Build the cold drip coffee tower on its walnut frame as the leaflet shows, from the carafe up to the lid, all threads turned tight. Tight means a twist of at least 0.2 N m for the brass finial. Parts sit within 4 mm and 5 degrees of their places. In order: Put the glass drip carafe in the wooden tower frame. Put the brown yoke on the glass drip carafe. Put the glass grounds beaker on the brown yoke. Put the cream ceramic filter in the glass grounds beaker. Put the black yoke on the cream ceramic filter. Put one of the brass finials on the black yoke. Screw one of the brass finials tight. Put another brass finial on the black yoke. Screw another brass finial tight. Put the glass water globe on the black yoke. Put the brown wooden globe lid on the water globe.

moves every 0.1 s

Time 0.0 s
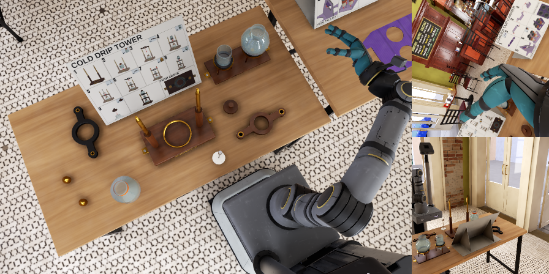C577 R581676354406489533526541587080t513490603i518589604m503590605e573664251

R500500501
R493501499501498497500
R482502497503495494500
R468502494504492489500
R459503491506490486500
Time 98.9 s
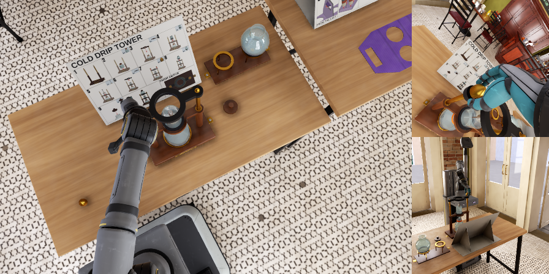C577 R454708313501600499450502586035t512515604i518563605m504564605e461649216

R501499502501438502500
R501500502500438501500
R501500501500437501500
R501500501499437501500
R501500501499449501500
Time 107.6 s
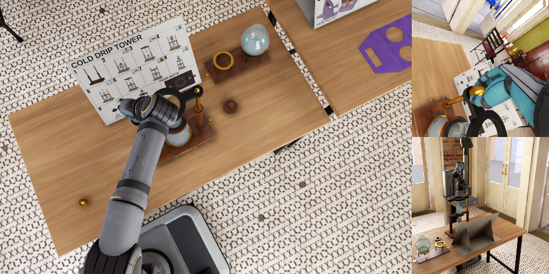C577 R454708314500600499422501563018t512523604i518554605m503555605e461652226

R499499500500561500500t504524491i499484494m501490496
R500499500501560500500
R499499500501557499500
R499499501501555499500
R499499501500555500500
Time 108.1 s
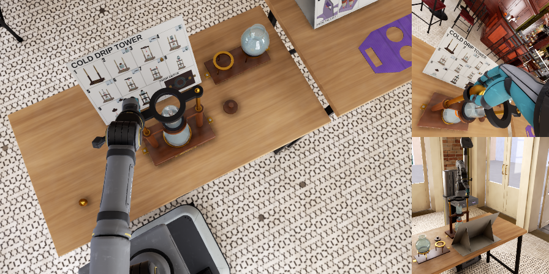C577 R454708314500600499499501600017t512524604i519554605m503555605e461648211

R499499501501556500500
R499499501500558499500
R499499502500560499500
R500499502500562499500
R500499502500563499500
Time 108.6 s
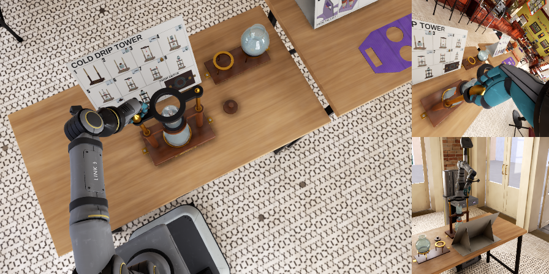C577 R454708314498600500570501572017t512524604i519554605m503555605e456649218

R500499502500563498500
R500499501500562499500
R500499501499562499500
R500499501499562499500
R500499501499551499500
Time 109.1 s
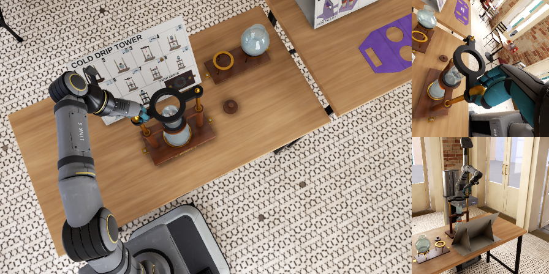C577 R454708315499600500599501486017t512524604i519554605m503555605e447659239

R499499501499531499500
R499499500
Rt506523491
hold
hold
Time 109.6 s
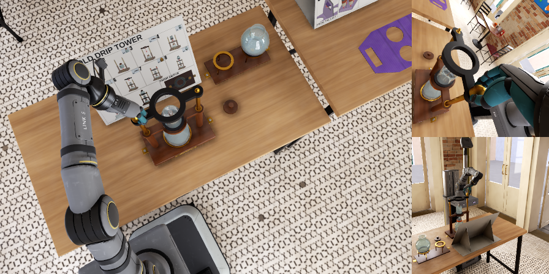C577 R454708315500600500592500460017t513524604i519554605m503555605e445665246

R499499501500500500500t502512496i499492497m500494498
R499499501500497500500t499500500i500499500m500500501
R499499501500480500500t499499500i500501500m500501500
R499499501499460500500t499498500i500501500m500502500
R498499500499444500500t500498500i500502500m500502499
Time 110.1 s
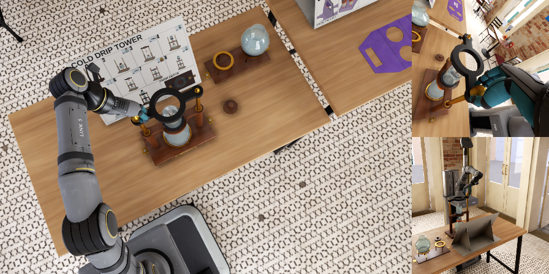C577 R454708315500600500599500487022t512522604i519556605m503558606e446661241

R499499499500439500500t500497500i500502500m500502500
R499499498500438500500t500493500i500507500m500507499
R499500498500438500500
R499500499500438500500i499505500m500503500
R500500499500439500500t501498500
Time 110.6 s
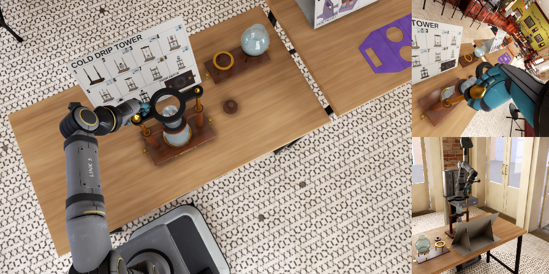C577 R454708314500600499569500572035t512515604i518563606m503564605e455650220

R500499499500440501500i499500500
R501499499500441501500
R502499500501443501500
R503499501501445501500
R503499502501446501500
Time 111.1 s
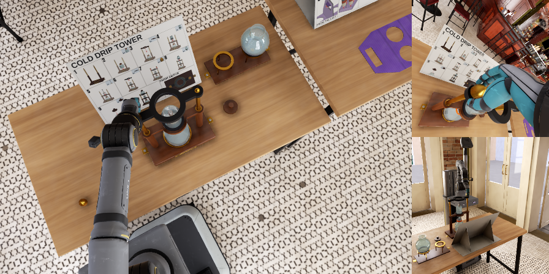C577 R454708313501600499489501599035t513515604i518563606m503563606e461648211

R502499502500444501500
R501499502500442501500
R500499502500439501500
R500499502500438502500
R501499502500438502500
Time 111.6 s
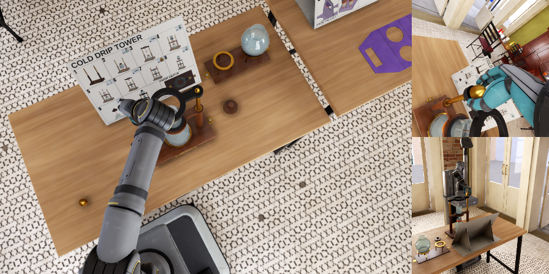C577 R454708313501600500417501555035t513515604i518563606m503563606e460651224

R501499502500438502500
R501500502499438501500
R501500501499449501500
R501501500499469501500
R501500500499487501500
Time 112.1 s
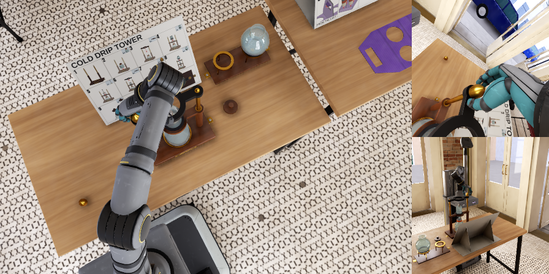C577 R455708314500600501401500487035t513515604i518563606m503563606e463661244

hold
R500500500
hold
Rt500505501i500494500m500494500
hold
Ri500494500m500494500
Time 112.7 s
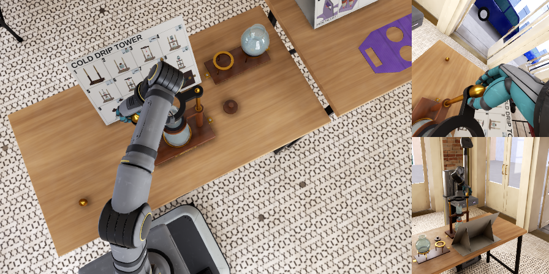C577 R455708314500600500401500484031t513517604i518561606m503561606e463662245

Rt500505500i500494500m500494500
Rt500506500i500499500m500498500
Rm500499499
hold
Rt500509497i500490498m501493498
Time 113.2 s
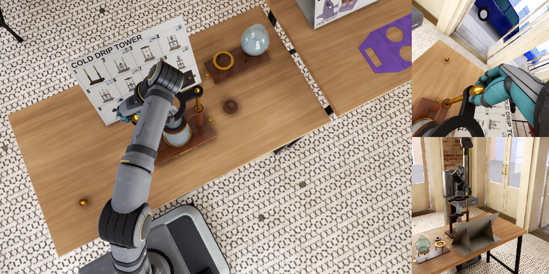C577 R455708314500600500401500485022t513523605i518558606m503557606e463662245

R499500500500511500500t501518494i499483495m501489497
R499500500500531499500t502525489i499478492m501487495
R499499500500549499500i499481493m500489496
R500499500500558500500t503526489i499481493m500489496
R500499500500561500500
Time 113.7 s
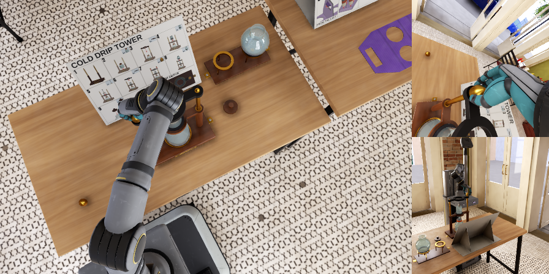C577 R454708314500600500405501531017t513524604i519554605m503555605e461655233

R500499500500561500500
R499499500501560500500
R499499501501559500500
R499499501501557500500
R499499501500555500500
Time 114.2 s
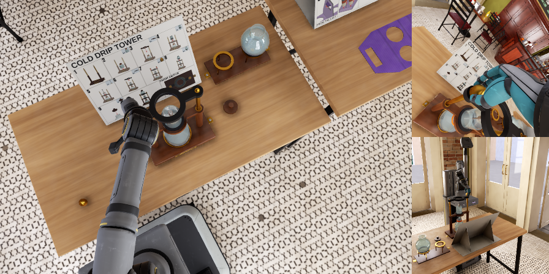C577 R454708314500600499466501594017t512525604i520554605m502555606e461649214

R499499501500554500500
R499499501500555499500
R499499502500557499500
R500499502500559499500
R500499502500561499500
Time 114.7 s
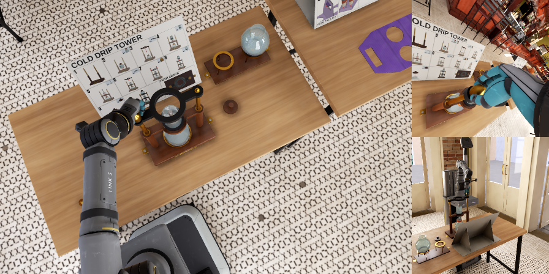C577 R454708314499600499539501592017t512525604i520554605m502555606e459649214

R500499502500562499500t505525490i497482493m502488495
R500499502500562498500
R500499502500562499500
R500499502499562499500
R501499501499562499500
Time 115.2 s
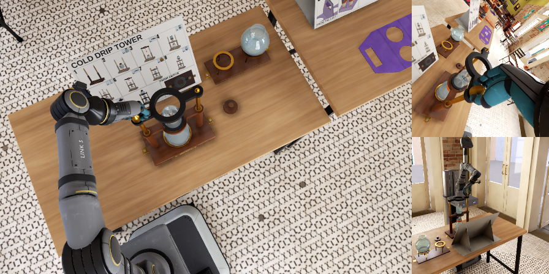C577 R454708315499600501597501525017t513524604i520554605m503555606e449655232

R500499501499560499500
R500499501499543499500
R500499501499523500500
hold
hold
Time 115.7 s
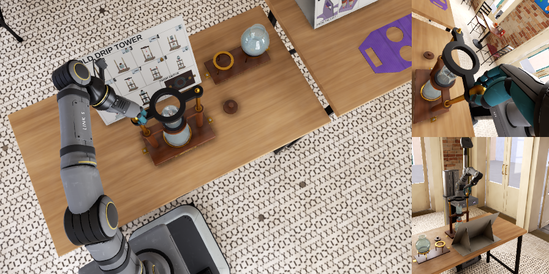C577 R454708315500600500592500460017t512525604i520553605m503555606e445665246

hold
Rt503515496i498490497m501493498
R499499500500496500500t500501500i500499500m500499500
R499499501500479500500t500499500i500501500m500501500
R499499500500460500500t500499500i500501500m500502500
R499499500499445500500t500498499i500502499m500502499
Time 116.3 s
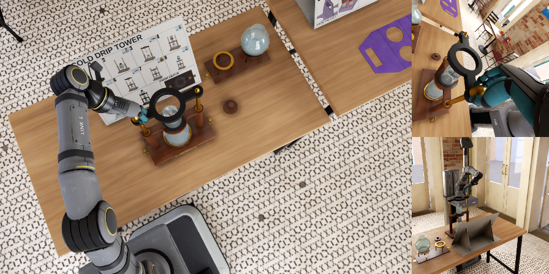C577 R454708315500600500596500472021t512523605i520555606m503557606e446661241

R498499499499439500500t500498500i500502500m500502500
R499499499500438500500t500492500i500508500m500506500
R499500499500438500500i499507500m500506500
R500500499500438500500t500495500i498505500m501504499
R500500499500438500500
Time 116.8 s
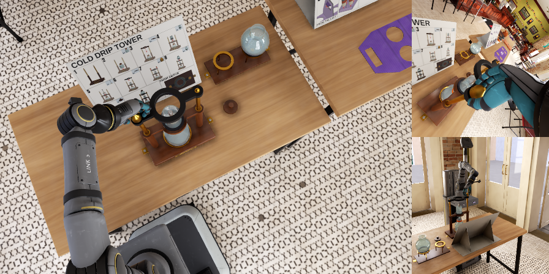C577 R454708314500600499576501565035t512515604i519563605m503563606e455650220

R500499499500439500500
R501499499501441500500
R502499500501443500500
R502499500501445500500
R502499501500445501500
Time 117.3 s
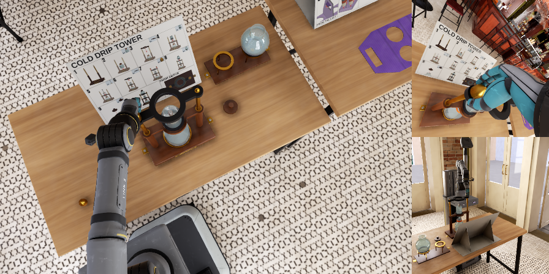C577 R454709313501600499498501600035t512515604i518563606m504564605e461648211

R502499502500443501500
R501499502500441501500
R501499502501439501500
R500499502500438501500
R501499502500437501500
